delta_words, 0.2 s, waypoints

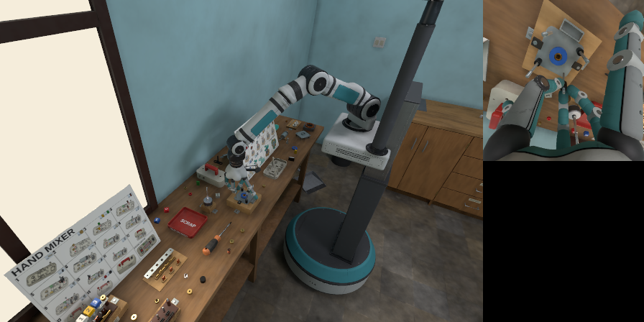R -11 852 912, 0 100 0, -81 0 -59, 9, tips 0 -11 147, 107 -35 134, 8 10 146, -8 10 146, -102 -33 138. Base. Camera 958, 1 60 80, 100 -2 0

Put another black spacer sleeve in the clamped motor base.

R down 20 tipaway 0 close 9t500502499i500500500m498498498r502497498l496499497 B500500500
